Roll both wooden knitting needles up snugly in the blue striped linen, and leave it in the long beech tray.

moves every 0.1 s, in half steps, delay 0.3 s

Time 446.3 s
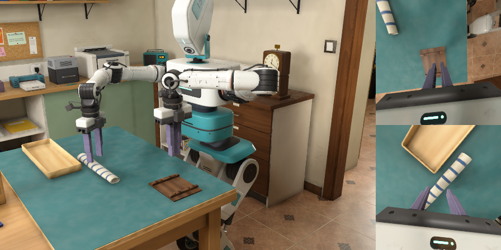C519 R405647576500600500549500587055e412576651 L484631547500600500579500561014e558563534

R500546500500522500500
R500534500500506500500
hold
R500504500
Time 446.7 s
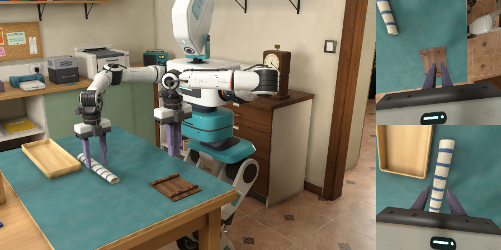C519 R406654576500600500577500564055e412578651 L484631547500600500579500561014e558563534

hold
hold
R500500500500500500497
R500500500500500500496
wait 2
R500500500500500500497
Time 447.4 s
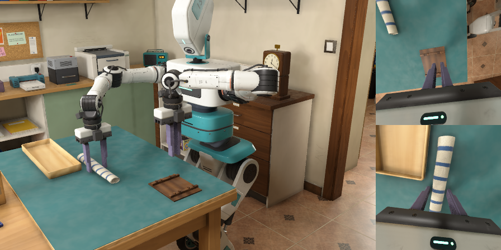C519 R406658576500600500577500564055e412580650 L484631547500600500579500561014e558563534

hold
R500500500500500500497
hold
R500500500500500500497
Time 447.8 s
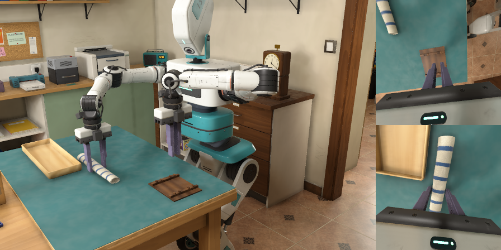C519 R406658576500600500577500564048e412580650 L484631547500600500579500561014e558563534

hold
R500500500500500500497
hold
R500500500500500500497
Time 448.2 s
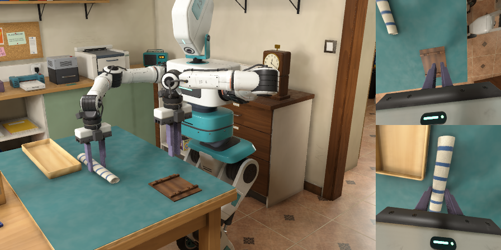C519 R406658576500600500577500564042e412580650 L484631547500600500579500561014e558563534

hold
R500500500500500500497
hold
R500500500500500500497
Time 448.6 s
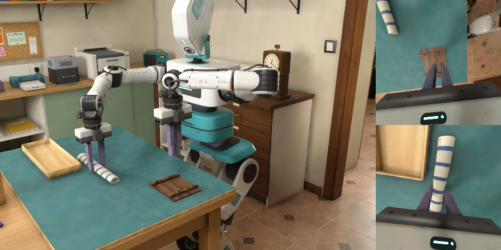C519 R406658576500600500577500564036e412580650 L484631547500600500579500561014e558563534

hold
R500500500500500500497
hold
R500502500500500500497
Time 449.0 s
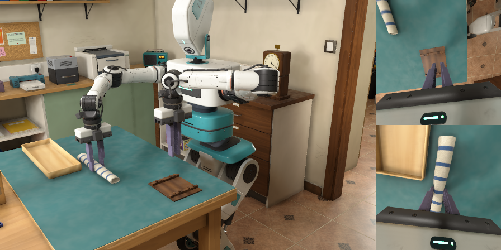C519 R406658576500600500577500564030e412580650 L484631547500600500579500561014e558563534

hold
R500500500500500500497
R500500500
R500500500500500500497
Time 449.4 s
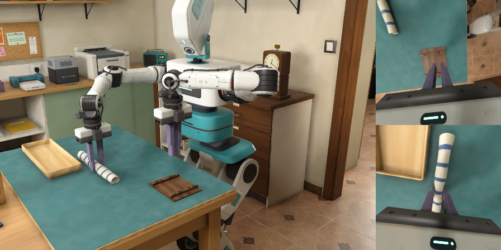C519 R406658576500600500577500564024e412580650 L484631547500600500579500561014e558563534

hold
R500500500500500500497
hold
R500500500500500500497
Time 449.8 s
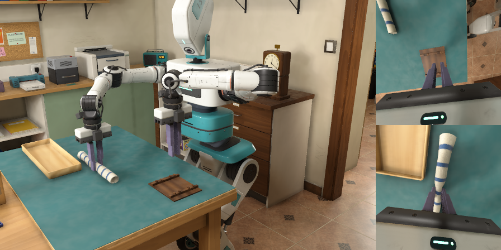C519 R406658576500600500577500564019e412580650 L484631547500600500579500561014e558563534

hold
hold
hold
R500484500
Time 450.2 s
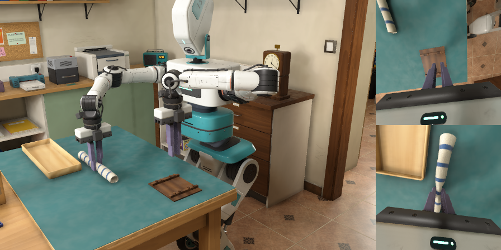C519 R406658576500600500577500564016e412580650 L484631547500600500579500561014e558563534

R500464500
R498442501
R493428503
R469434514498500501500
R442452526497500503500
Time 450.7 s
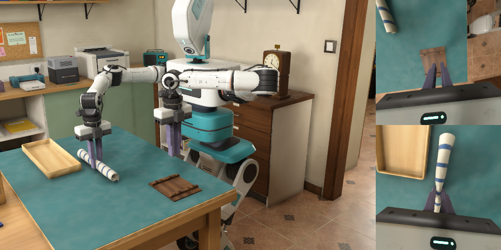C519 R406652576500600500577500564016e412577651 L484631547500600500579500561014e558563534

R422476535495502504500 L500500500
R412492539496502506500
R411500540496500506500
R410500538496500506500
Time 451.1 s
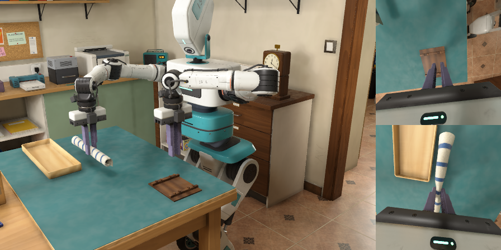C519 R399641579498600499577502564016e410572655 L484631547500600500579500561014e558563534

R410500538496502506500
R411500540496502506500
R414506539494502507500
R420510536494502507500
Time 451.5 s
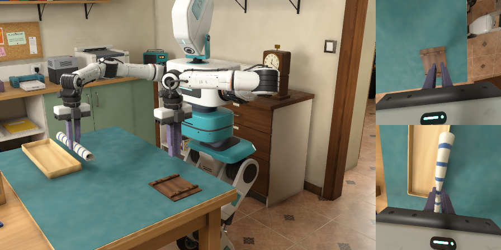C519 R380640588494600496577507563016e405573663 L484631547500600500579500561014e558563534

R431516531
R443518524498500505500
R457516517
R467514515499500503500
